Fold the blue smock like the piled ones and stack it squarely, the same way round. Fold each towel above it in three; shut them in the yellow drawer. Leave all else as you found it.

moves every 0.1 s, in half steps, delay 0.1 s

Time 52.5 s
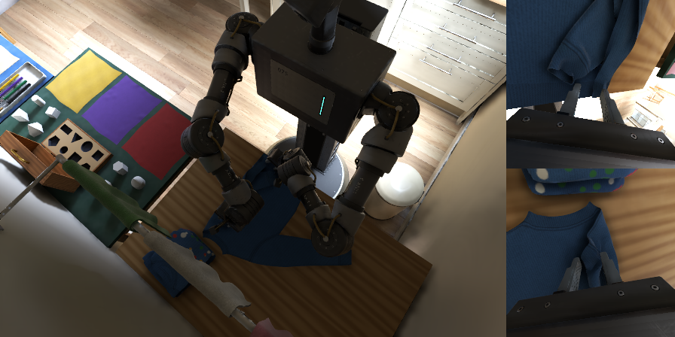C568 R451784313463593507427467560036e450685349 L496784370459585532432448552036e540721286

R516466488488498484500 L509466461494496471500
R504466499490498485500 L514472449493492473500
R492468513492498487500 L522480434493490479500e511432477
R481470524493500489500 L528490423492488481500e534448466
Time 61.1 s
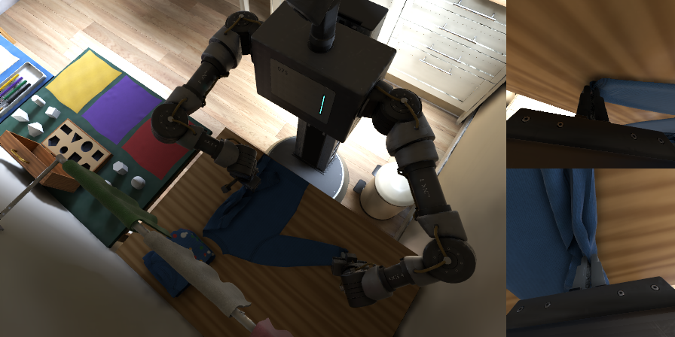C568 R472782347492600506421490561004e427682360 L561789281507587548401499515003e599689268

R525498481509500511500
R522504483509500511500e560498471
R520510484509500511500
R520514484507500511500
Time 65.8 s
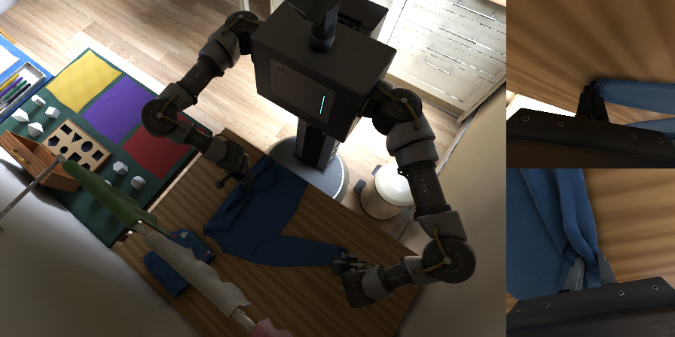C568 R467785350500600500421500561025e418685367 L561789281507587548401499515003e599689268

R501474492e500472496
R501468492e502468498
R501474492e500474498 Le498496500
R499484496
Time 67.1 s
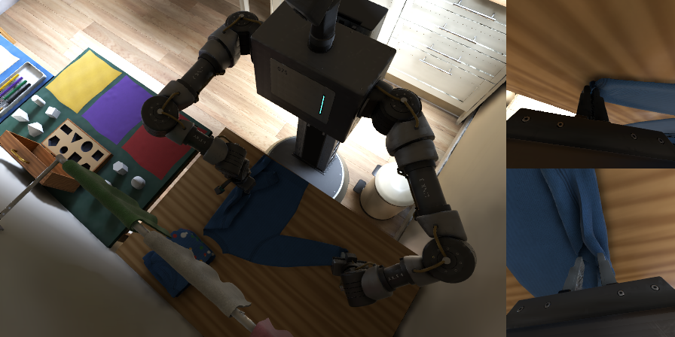C568 R469779341500600500421500561025e421679364 L561789281507587548401499515003e599689268

R510514453
R504524480
R502530496
R502530498
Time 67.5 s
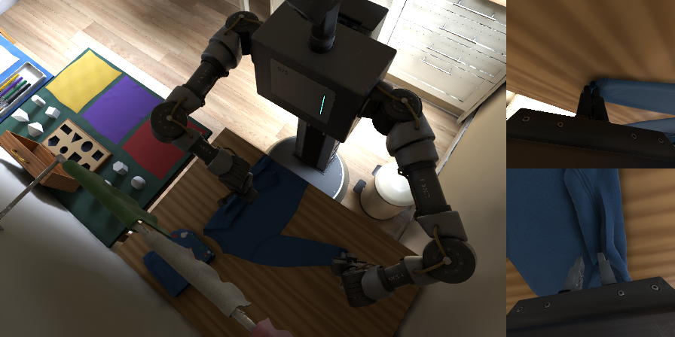C568 R471782333500600500421500561025e426681360 L561789281507587548401499515003e599689268

R502530498
R502528498
R502520500
hold
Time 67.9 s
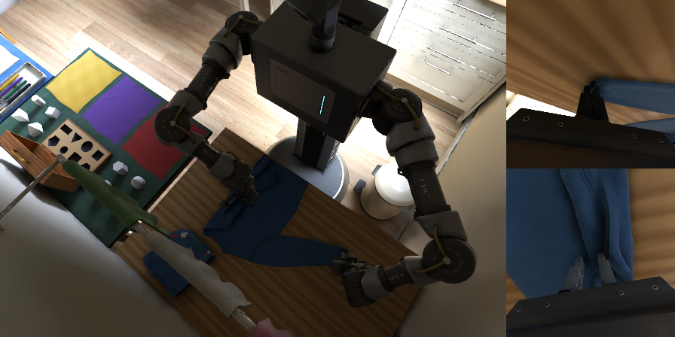C568 R471787333500600500421500561025e427686360 L561789281507587548401499515003e599689268

hold
hold
R500500500500500500497
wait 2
R500500500500500500497
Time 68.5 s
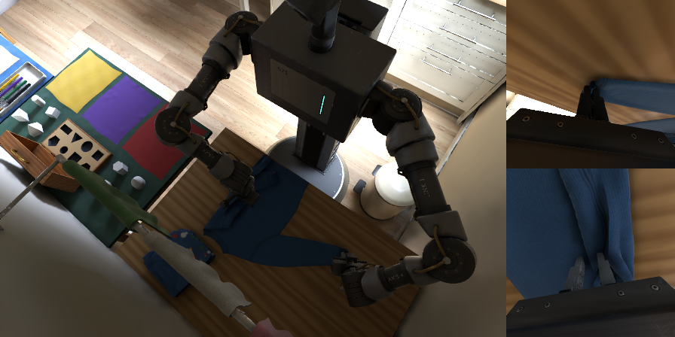C568 R471788333500600500421500561024e427687360 L561789281507587548401499515003e599689268

hold
R500500498500500500497
hold
R500500500500500500497
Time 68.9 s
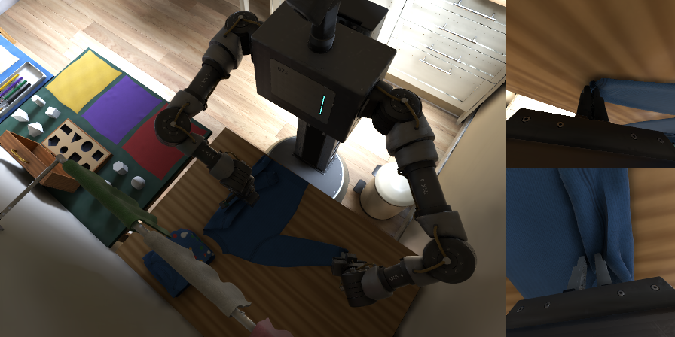C568 R471788333500600500421500561017e427687360 L561789281507587548401499515003e599689268

R500500500
R500500500500500500497
hold
R500500500500500500497
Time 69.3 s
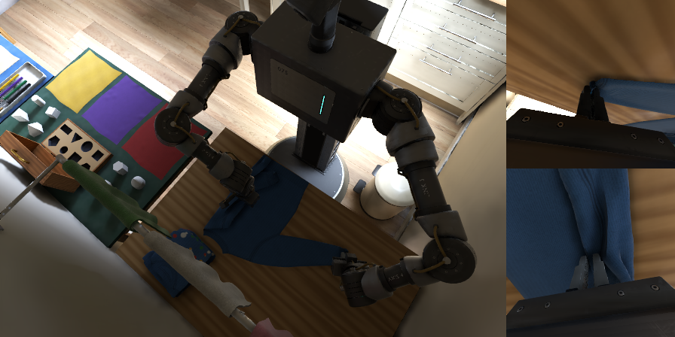C568 R471788333500600500421500561011e427687360 L561789281507587548401499515003e599689268

hold
R500500498500500500497
hold
hold
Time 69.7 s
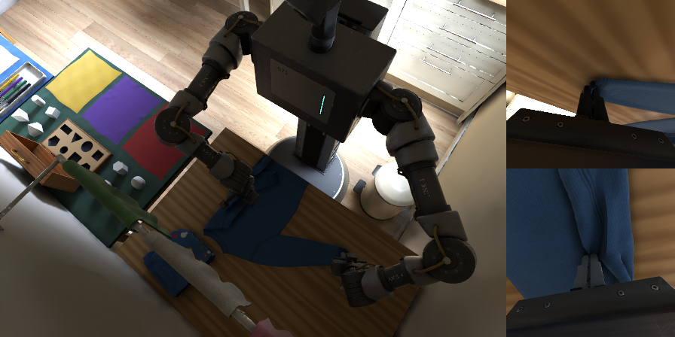C568 R471788333500600500421500561002e427687360 L561789281507587548401499515003e599689268

R500500500
hold
R500500500500500500507
hold
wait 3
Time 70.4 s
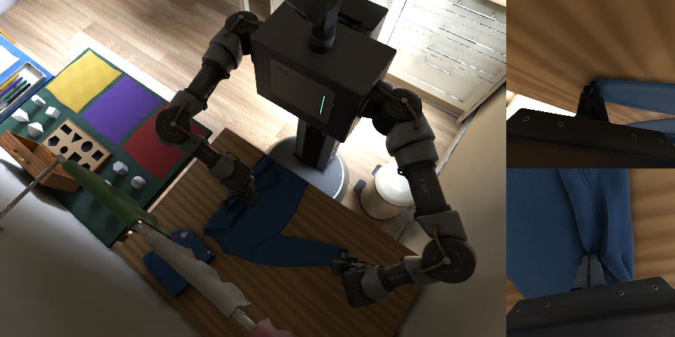C568 R471788333500600500421500561002e427687360 L561789281507587548401499515003e599689268

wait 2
R504496497
R509492493
R509490491
R509492491
R511494491
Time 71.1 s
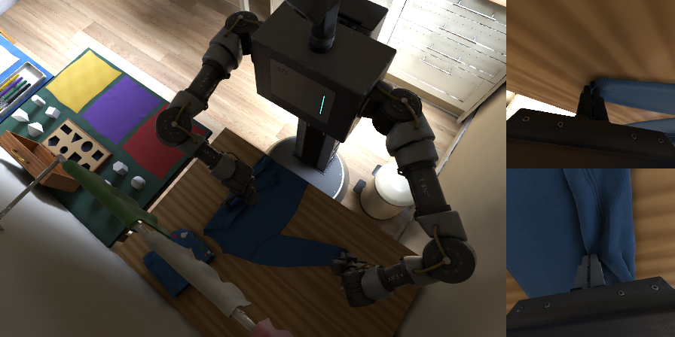C568 R472787332500600500421500561002e428686359 L561789281507587548401499515003e599689268

R515498490
R517498490
R517500490
R515500490e517494490
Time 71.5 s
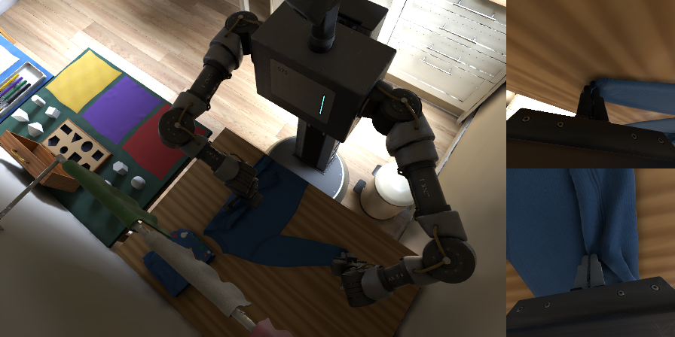C568 R475786330500600500421500561002e431686357 L561789281507587548401499515003e599689268

R515500490
R515498490
R515500490
hold
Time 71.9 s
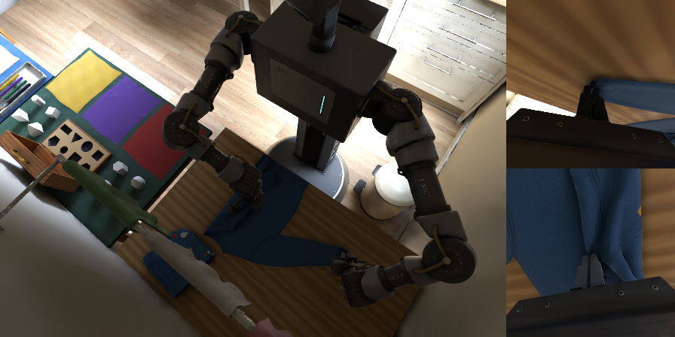C568 R478786328500600500421500561002e434685356 L561789281507587548401499515003e599689268

R504500497
hold
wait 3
R496502503
R491504505
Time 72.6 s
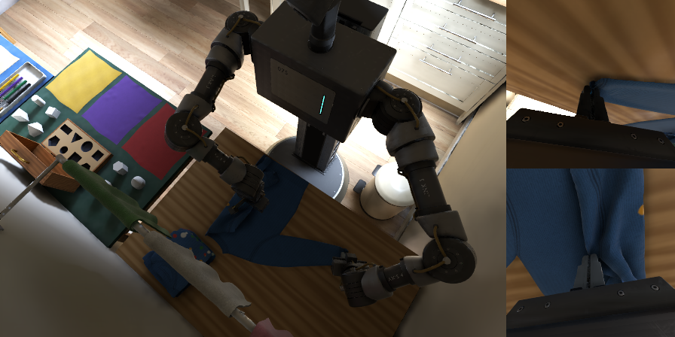C568 R480786327500600500421500561002e436685355 L561789281507587548401499515003e599689268

R489506507
R491506507
R495504505
hold
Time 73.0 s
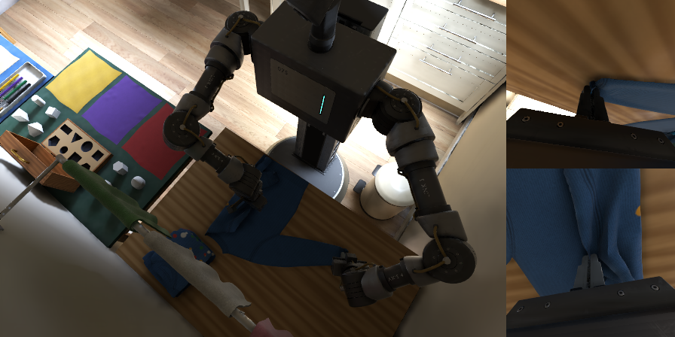C568 R478787329500600500421500561002e434686356 L561789281507587548401499515003e599689268

hold
R500502500500500500526
hold
hold
hold
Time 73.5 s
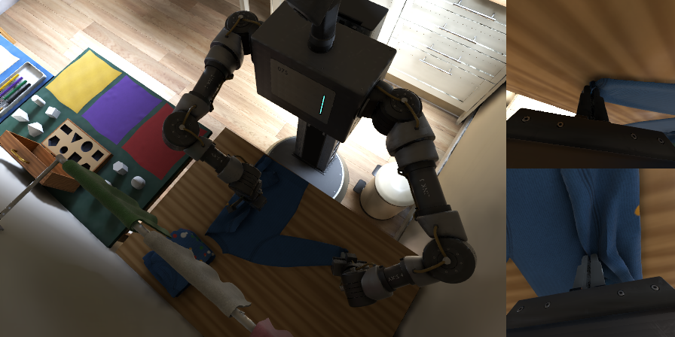C568 R478787329500600500421500561010e434686356 L561789281507587548401499515003e599689268

hold
hold
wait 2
R500494498
R502464498
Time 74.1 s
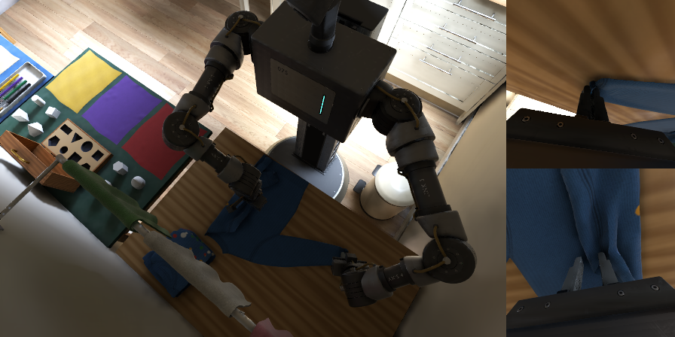C568 R478787329500600500421500561028e433686356 L561789281507587548401499515003e599689268

R505436505
R504446529
R501476557
R499496572
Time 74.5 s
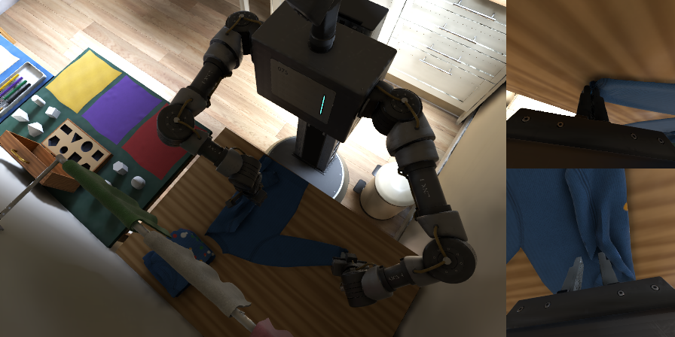C568 R478778333500600500421500561028e432680357 L561789281507587548401499515003e599689268

R499500576
R499500574
R499500574e482500512
R499500574e487498508 Le500502500
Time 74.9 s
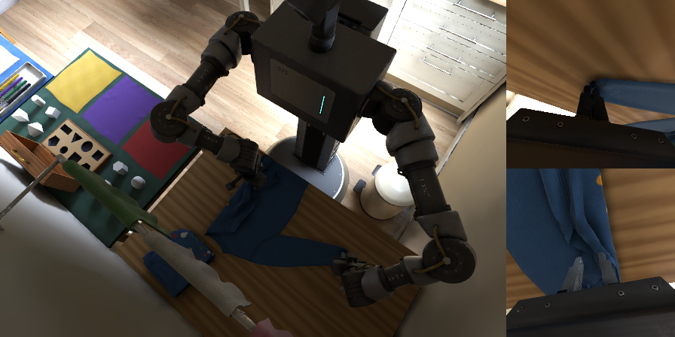C568 R478778348500600499421500561028e427680360 L561789281507587548401499515003e599689268

R499500570
R500498544
hold
hold
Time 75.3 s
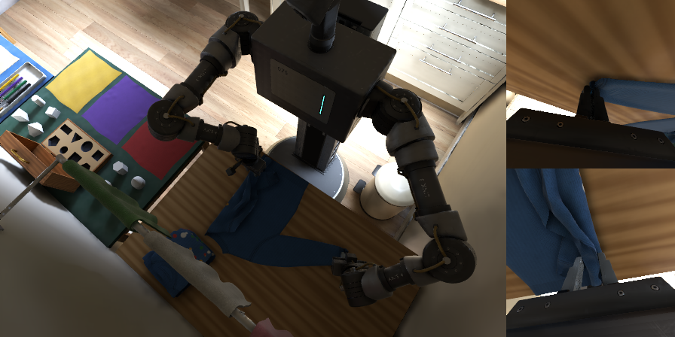C568 R478778359500600499421500561028e424680361 L561789281507587548401499515003e599689268

hold
hold
R473492491 L493470511496508500497
R448484479 L483438520494518499500
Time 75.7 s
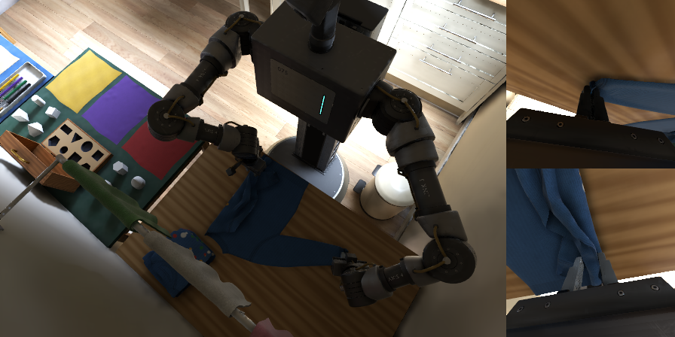C568 R478777359500600500421500561028e425680361 L561789281507587548401499515003e599689268

R433478475 L474424527492524501500
R431478475 L472432533492524501500
R431476475 L469440536494524501500
R433476471 L467446536496524501500
